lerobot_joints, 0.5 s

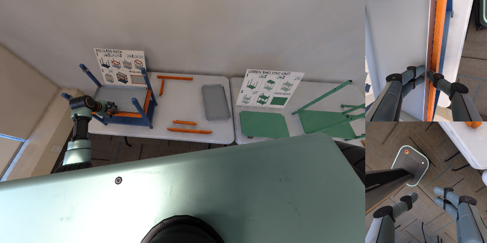R joints -55 10 134 10 -80 60, 124 -243 209, -3 7 -100, 59 -80 -7, 31, tips 0 -25 145, 12 23 146, -12 23 146. L joints 13 23 81 30 -73 -17, 566 373 240, 37 -10 -92, -90 21 -38, 3, tips 0 10 145, 12 -9 147, -12 -10 146. Torso joints 931. Base. Camera 110 -8 929, 41 -6 -91, -15 -99 0
{"right_j1.pos": -55.0, "right_j2.pos": 10.0, "right_j3.pos": 133.9, "right_j4.pos": 10.0, "right_j5.pos": -79.7, "right_j6.pos": 60.0, "right_grip.pos": 24, "right_thumb_x.pos": 0.0, "right_thumb_y.pos": -24.7, "right_thumb_z.pos": 145.0, "right_index_x.pos": 11.5, "right_index_y.pos": 23.3, "right_index_z.pos": 146.2, "right_middle_x.pos": -11.5, "right_middle_y.pos": 23.3, "right_middle_z.pos": 146.2, "left_j1.pos": 12.6, "left_j2.pos": 23.4, "left_j3.pos": 81.3, "left_j4.pos": 30.0, "left_j5.pos": -73.1, "left_j6.pos": -17.5, "left_grip.pos": 2, "left_thumb_x.pos": 0.0, "left_thumb_y.pos": 10.1, "left_thumb_z.pos": 145.5, "left_index_x.pos": 11.5, "left_index_y.pos": -9.3, "left_index_z.pos": 146.8, "left_middle_x.pos": -11.5, "left_middle_y.pos": -9.9, "left_middle_z.pos": 145.6, "t1.pos": 930.7, "forward.pos": 0.0, "left.pos": 0.0, "turn_left.pos": 0.0}

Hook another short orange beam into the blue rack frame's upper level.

{"right_j1.pos": -55.0, "right_j2.pos": 10.0, "right_j3.pos": 133.9, "right_j4.pos": 10.0, "right_j5.pos": -79.7, "right_j6.pos": 60.0, "right_grip.pos": 25, "right_thumb_x.pos": 0.0, "right_thumb_y.pos": -25.0, "right_thumb_z.pos": 145.1, "right_index_x.pos": 11.5, "right_index_y.pos": 24.0, "right_index_z.pos": 146.1, "right_middle_x.pos": -11.5, "right_middle_y.pos": 24.0, "right_middle_z.pos": 146.1, "left_j1.pos": 12.6, "left_j2.pos": 25.5, "left_j3.pos": 87.1, "left_j4.pos": 31.4, "left_j5.pos": -78.2, "left_j6.pos": -14.6, "left_grip.pos": 26, "left_thumb_x.pos": 0.0, "left_thumb_y.pos": 25.4, "left_thumb_z.pos": 145.5, "left_index_x.pos": 11.5, "left_index_y.pos": -25.0, "left_index_z.pos": 146.5, "left_middle_x.pos": -11.5, "left_middle_y.pos": -24.0, "left_middle_z.pos": 146.3, "t1.pos": 930.7, "forward.pos": 0.0, "left.pos": 0.0, "turn_left.pos": 0.0}
